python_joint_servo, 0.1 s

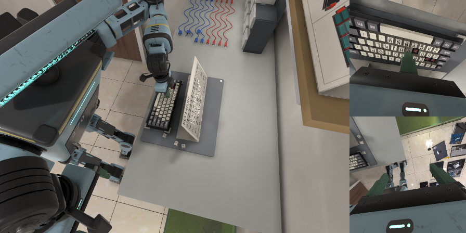R joints 19 136 36 120 141 -85 46, 344 -262 335, 0 0 -100, 0 -100 0, 110. L joints 125 63 -109 140 76 -78 -101, 366 247 53, 15 0 -99, 0 100 0, 0. Torso joints 413. Base. Camera 530 -233 770, -12 46 -88, 97 24 -1
right.servo_j([0.337, 2.378, 0.636, 2.086, 2.466, -1.490, 0.799])
right.gripper.move(0.110)
left.servo_j([2.182, 1.095, -1.897, 2.442, 1.328, -1.365, -1.766])
left.gripper.move(0.000)
torso.move(0.413)
base.move(0.000, 0.000, 0.000)

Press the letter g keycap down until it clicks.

right.servo_j([0.335, 2.379, 0.637, 2.085, 2.467, -1.489, 0.799])
left.servo_j([2.160, 1.095, -1.908, 2.439, 1.298, -1.352, -1.763])
